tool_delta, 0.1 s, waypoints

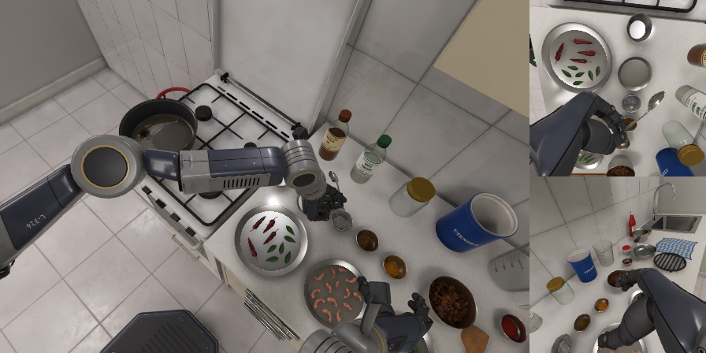R 273 553 76, 24 71 66, 94 0 -35, 84, tips 15 -3 125, 24 96 125, 6 96 125, -10 40 66, -22 39 59. L 228 625 293, 90 44 5, 44 -90 3, 0, tips 15 -39 124, 23 -53 125, 7 -51 125, -10 -43 56, -22 -42 51. Camera 815, 7 87 49, 100 -8 0

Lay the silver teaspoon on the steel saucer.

R500500500500500500501t500500500i500500500m500500500r500500499l500500500 L500500499500499501500t499492497i500504499m499505497r500500500l501500500
